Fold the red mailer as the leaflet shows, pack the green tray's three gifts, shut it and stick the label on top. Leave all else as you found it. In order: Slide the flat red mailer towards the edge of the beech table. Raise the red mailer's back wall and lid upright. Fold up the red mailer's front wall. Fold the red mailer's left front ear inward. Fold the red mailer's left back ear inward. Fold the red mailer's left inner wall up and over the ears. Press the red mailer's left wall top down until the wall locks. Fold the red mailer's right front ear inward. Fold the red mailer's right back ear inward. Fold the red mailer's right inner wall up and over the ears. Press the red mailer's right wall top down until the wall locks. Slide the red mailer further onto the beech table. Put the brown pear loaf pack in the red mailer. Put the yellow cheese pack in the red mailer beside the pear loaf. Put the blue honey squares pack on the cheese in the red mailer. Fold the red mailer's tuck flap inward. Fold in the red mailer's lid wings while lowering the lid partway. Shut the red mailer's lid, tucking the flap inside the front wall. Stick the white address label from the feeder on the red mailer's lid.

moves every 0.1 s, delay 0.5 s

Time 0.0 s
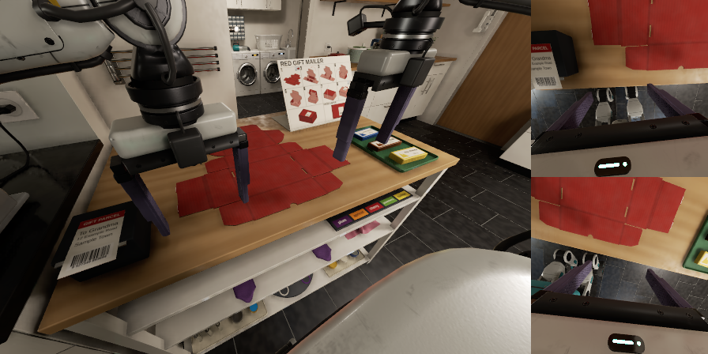C540 R553548329500600500586500550128e613498288 L476561296500600500586500551128e416505251 E470540

hold
R500498500 L500498500
R500493500e500493500 L500493500e500493500
R500486500e500486500 L500486500e500486500
R500480500e500481500 L500481500e500481500
R500476500e499478499 L500476500e501478500
R500476500e499478499 L500476500e501478500
R500479500e500480500 L500479500e500480500
R500481500e500480500 L500481500e500481500
R500481500e500480500 L500481500e500481500
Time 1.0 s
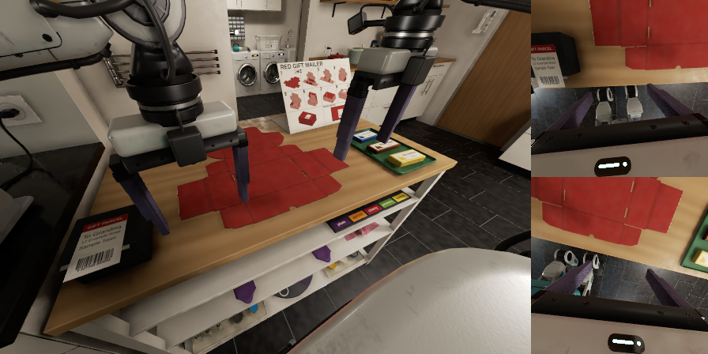C540 R553547329500600500586500550128e613498288 L476560296500600500586500550128e416504251 E470540

R500481500e500480500 L500481500e500480500
R500481500e500480500 L500481500e500480500
R500481500e500481500 L501481500e500481500
R500481500e500481500 L500481500e500481500
R500481500e500481500 L500481500e500481500
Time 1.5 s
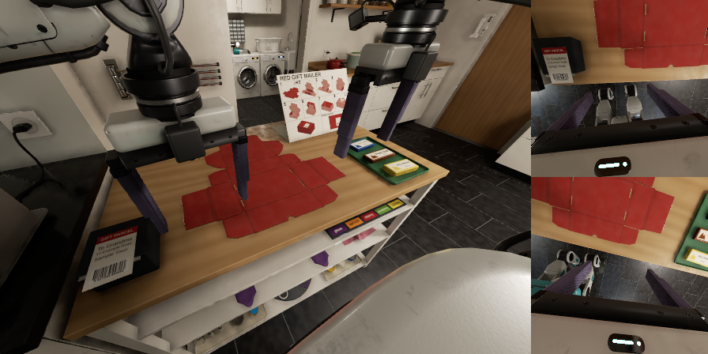C540 R553546329500600500586500550128e613497288 L476559296500600500586500550128e417504251 E470540

R500482500e500482500 L500481500e500481500
R500482500e500482500 L500482500e500482500
R500485500e501484501 L500486500e499483501
R500491500e502488501 L500492500e498488501
R500498500
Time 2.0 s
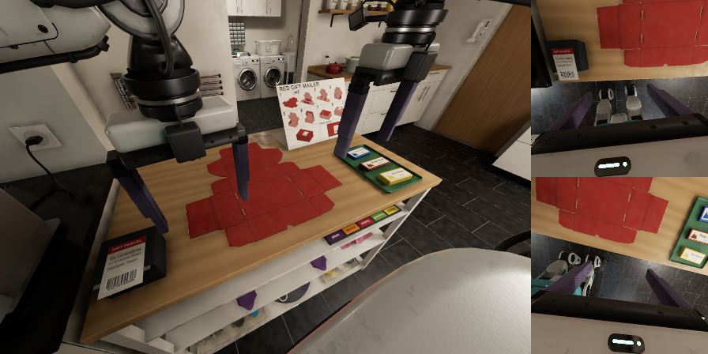C540 R553546329500600500586500550128e613497288 L476559296500600500586500550128e417504251 E470540

hold
hold
hold
hold
E507501
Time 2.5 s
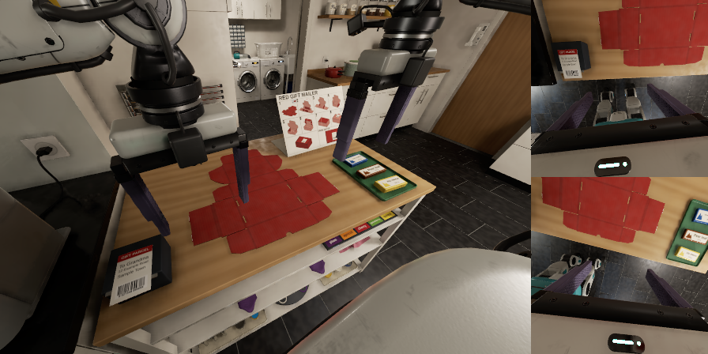C540 R553548329500600500586500550128e613499288 L476561296500600500586500550128e416505251 E470540

E529505
E560509
E587514
E598515
E587514
E557509
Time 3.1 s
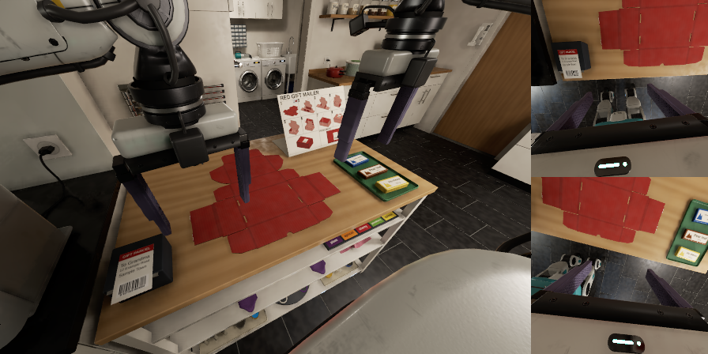C541 R557548327500600500588500547128e615498284 L478561297500600500588500547128e417505254 E472540

hold
hold
hold
hold
hold
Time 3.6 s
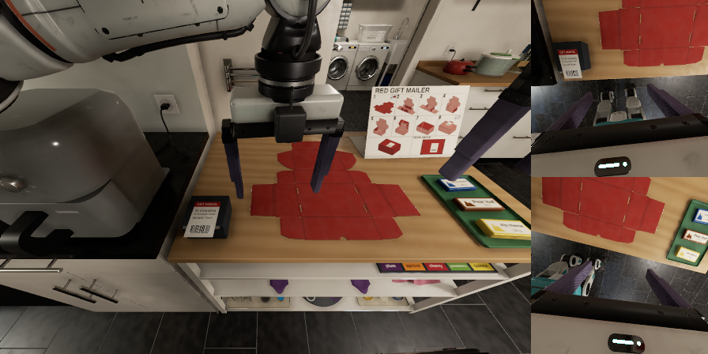C545 R596546294500600500600500504128e630497230 L512559301500600500600500504128e439503289 E498544

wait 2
B500500505
B499500514
B499500526
B499500536
R499500501 L499500500 B498500546
L499500500 B497500554
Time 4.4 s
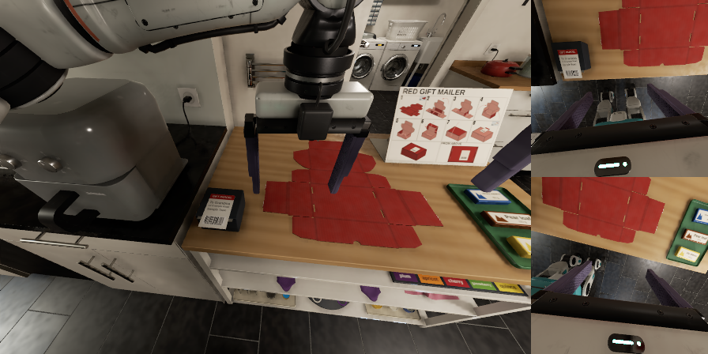C545 R598546291500600500600500501128e630496226 L515559300500600500600500501128e441503291 E500545

B497500562
R499499500 B497500568
B497500572
L499500500 B497499575
R500500500 B497499577
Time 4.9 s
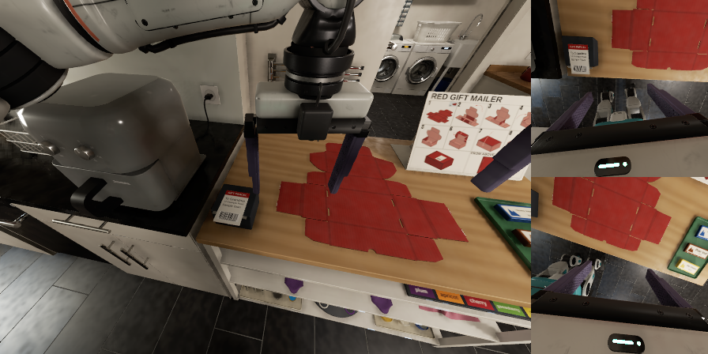C545 R598546291500600500600500501128e629496228 L514559300500600500600500501128e439503290 E500545

B497500577
B497500574
B497500571
B497500566
B497500560
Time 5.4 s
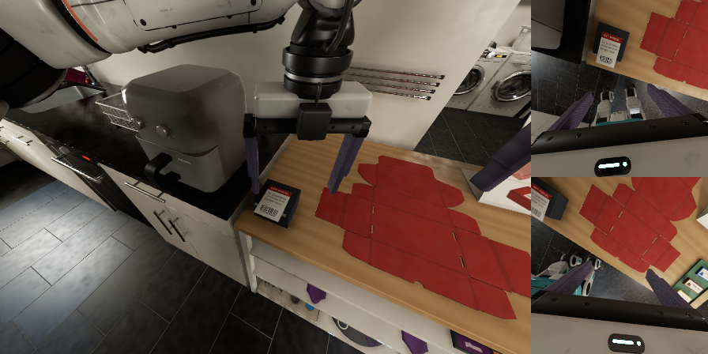C545 R598546291500600500600500501128e629496229 L514559300500600500600500501128e438503289 E500545

B498500552
L501500500 B498500543
B499500533
R501500499 B499500523
B499500512
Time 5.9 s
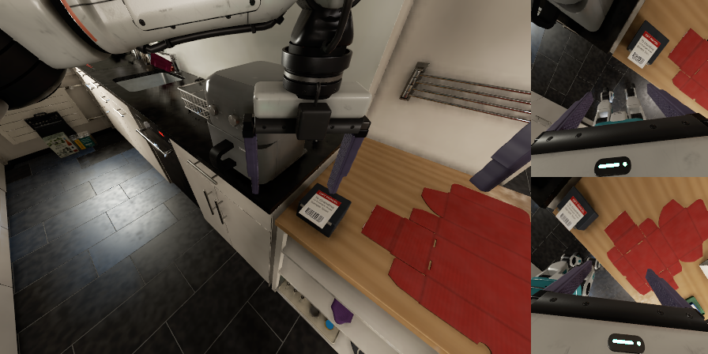C545 R598546291500600500600500501128e629496228 L514559300500600500600500501128e439503290 E500545

R501500499 L501500500 B497500503
B488500499
B475500499
B462500500
B452500500
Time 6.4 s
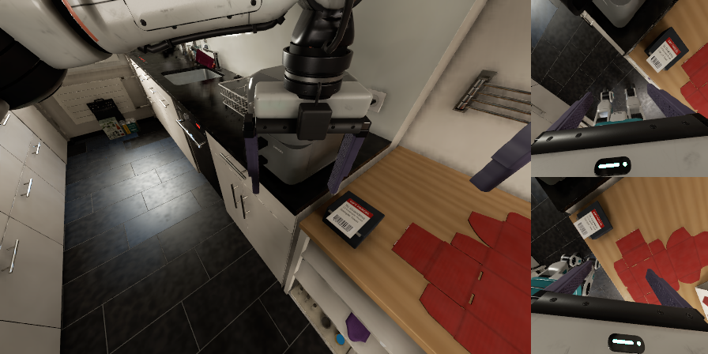C545 R598546291500600500600500501128e630496225 L514559300500600500600500501128e441503291 E500545

B445500500
B441500500
B439500500
B440500500
B444500500
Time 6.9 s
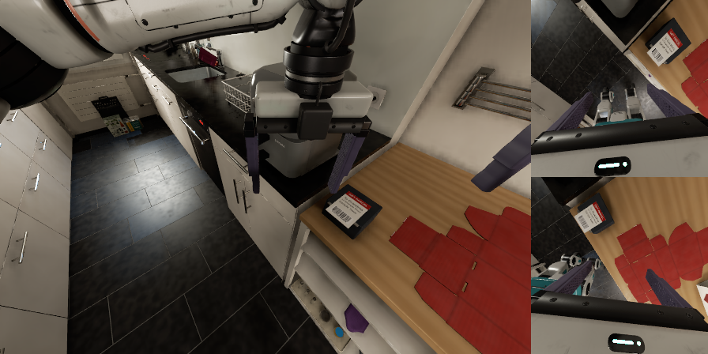C545 R598546291500600500600500501128e630496222 L515559300500600500600500501128e441503288 E500545

B452500500
L500500501 B461500500
B472500500
B485500500
B496500498
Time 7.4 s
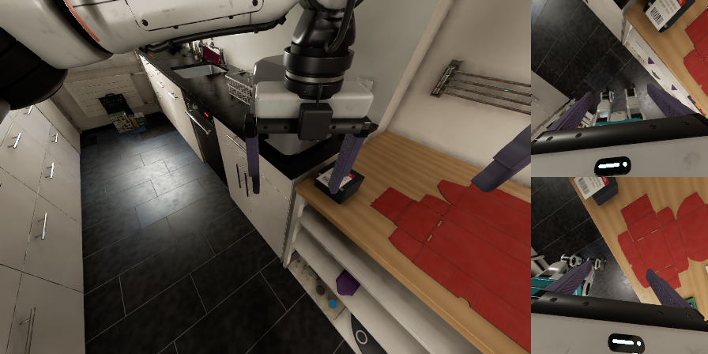C545 R598546291500600500600500501128e630496223 L515559300500600500600500501128e441503289 E500545

B502500492
B503500482
B503500472
R501500498 B504500463
L501500500 B505499454
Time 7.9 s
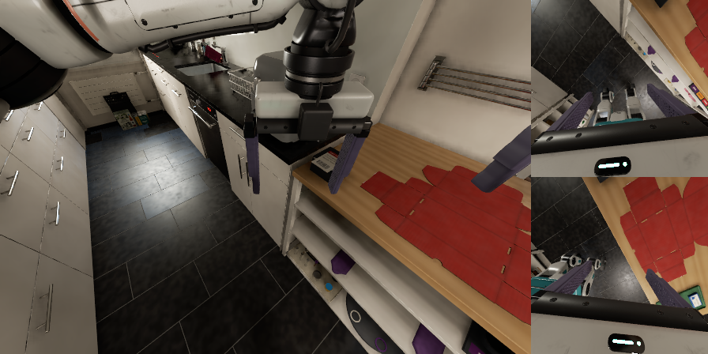C545 R598546291500600500600500501128e630497226 L515558300500600500600500501128e441503292 E500545

B505499446
R501500500 B506500439
L501500499 B507500433
R500500499 B508499429
B508499425
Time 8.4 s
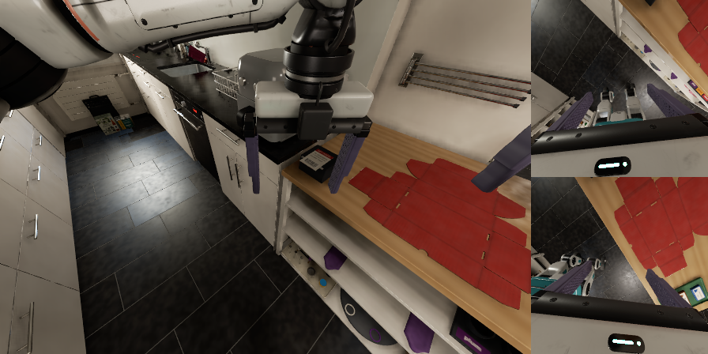C545 R598546291500600500600500501128e631497223 L515559300500600500600500501128e443503293 E500545

B508500423
B508500422
B509499422
B509499423
B508499426
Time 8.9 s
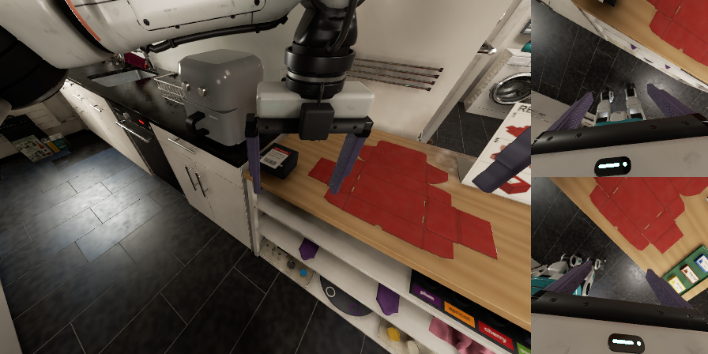C545 R599546290500600500600500501128e631497221 L515559300500600500600500501128e444503293 E500545

B507500430
B507500436
B507500442
R500500501 B506500449
B504500457
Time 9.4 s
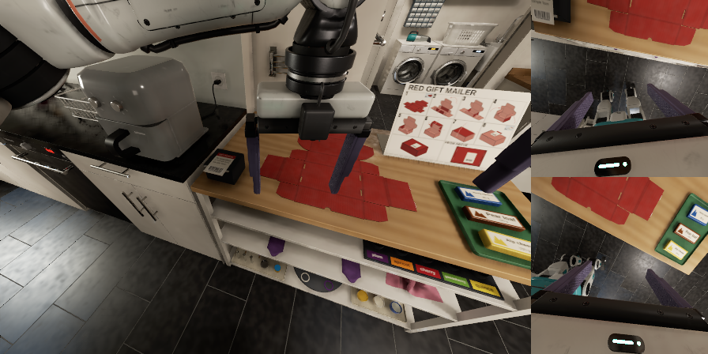C545 R599546290500600500600500501128e631497221 L515559300500600500600500501128e444503293 E500545

B503499466
R499499500 B503499476
L499500500 B502500486
R499500502 L498500501
hold
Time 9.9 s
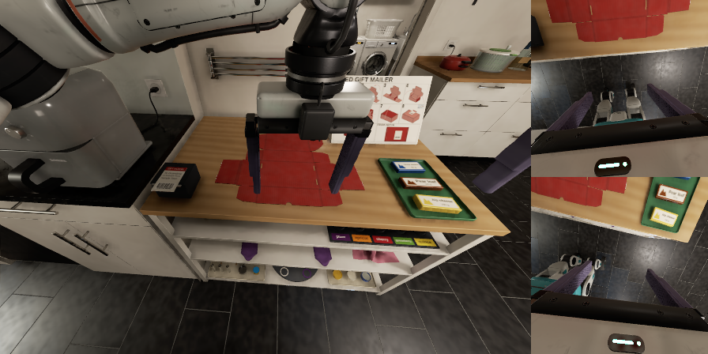C545 R599546291500600500600500501128e630497223 L515559300500600500600500501128e442503292 E500545

hold
hold
hold
hold
R479498500496513516460 L495506506487486495460
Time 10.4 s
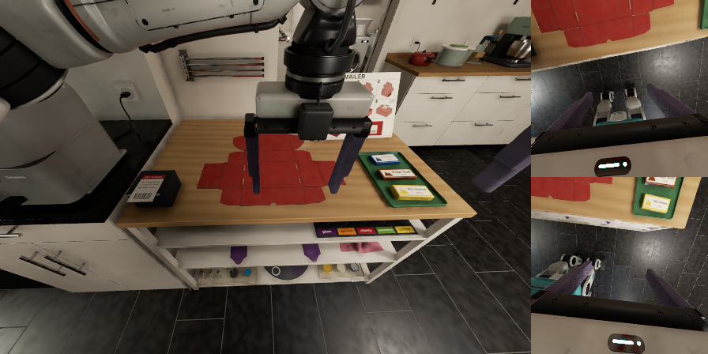C545 R598546291500600500600500501128e630496225 L515559300500600500600500501128e441503291 E500545

R459495502492526532460 L490512513473471490460
R454494506489530537460 L490515518468465487460
R458493506488529537460 L493513516470466487460
R467492506489526533460 L496509513474470489460
R474493507490523528460 L498506512478474490460
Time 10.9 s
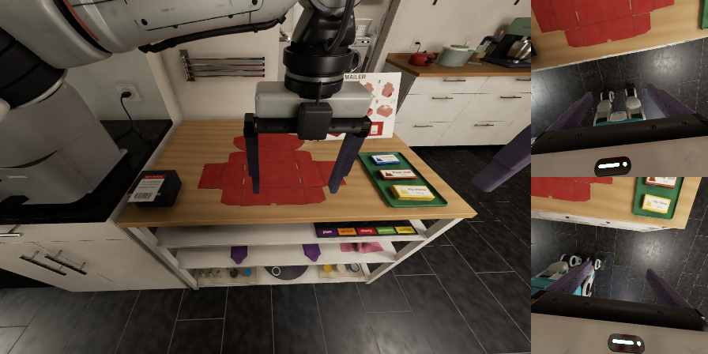C545 R597545291497600499600503498128e630497226 L514559300501600498600499503128e439505292 E500545

R477495508489521526460 L498506513479475491460
R478495509488520527460e505586510 L497505514478475491460
R481495511488520527460e496588508 L498504515478475491460
R485495513485521530500e488577497 L498503518476473490479
R486494516481521534500 L496502522472470489500e472529487
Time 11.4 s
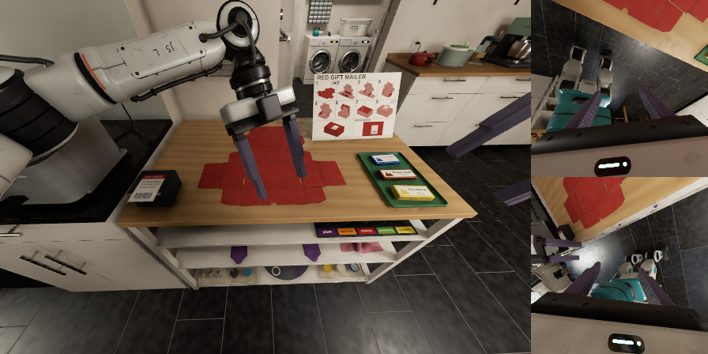C545 R575542294435576499563554444069e638518225 L510565309538582457578497563071e423525295 E500545

R489495520478520538500 L494501526469468489500e471527484
R493496523477518539500 L493501529467468489500
R497498525477515540500 L491501532467468489500
R499501527476512540500 L489501535467469488500
R502504530475507541500 L486503537466470488500
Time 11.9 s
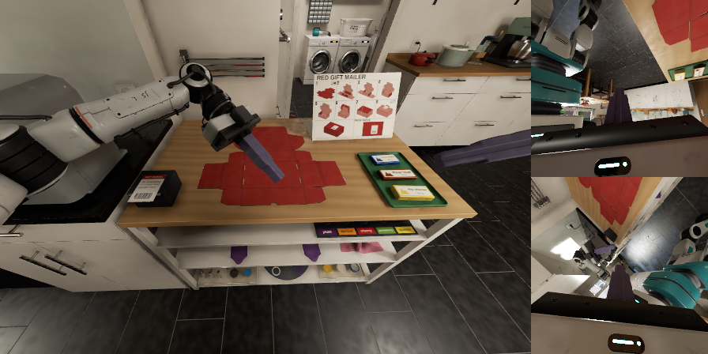C545 R565539300407533518503554416000e635561225 L509567318574551456539521590000e408541290 E500545

R505508533474503541500 L484505539465470488500
R506512536473500540500 L482507540465470487500
R506516538473496539500 L480509540466471486500
R505521541472492538500 L478512540466471486500
R503526545471488537500 L477516540465472485500
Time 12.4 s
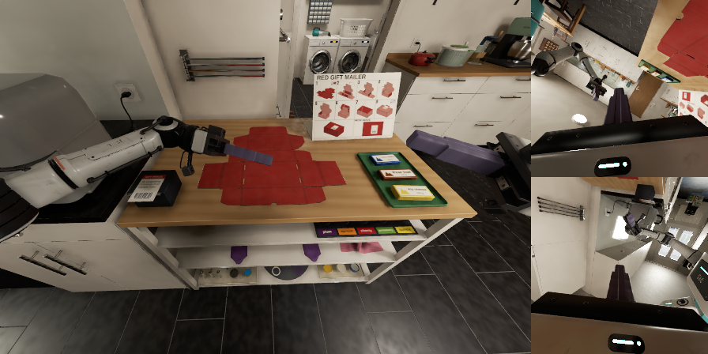C545 R562538314413476543457492410000e620586216 L504568336599512491498572569000e394555278 E500545

R500531547470485535500 L475519539465472484500
R496535548468483532500 L474522537466471484500
R492539550465483529500 L474524534467471483500
R487542551463484525500 L474526532468471482500
R484544551460487522500 L473528530468470482500e524534495
